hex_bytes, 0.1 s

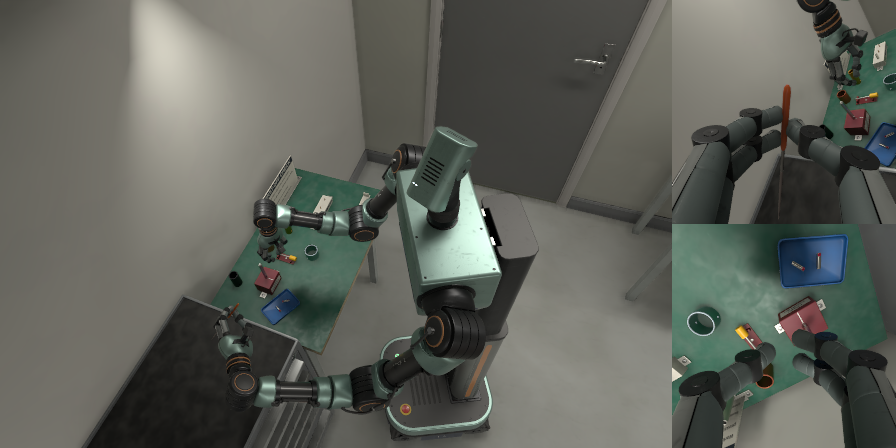R -370 1312 818, -10 99 -1, -77 -8 -63, 14, tips 0 -16 146, 12 15 147, -12 15 147. L -415 1107 507, -29 21 93, 70 71 6, 0, tips 0 10 145, 12 -8 146, -12 -8 146. Base. Camera 1533, -10 81 57, 99 12 0

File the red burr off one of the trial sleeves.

7FD7FD801800800800E40800800800800800800800800800803800805800800800FEF80080080080080080080080080081788485D
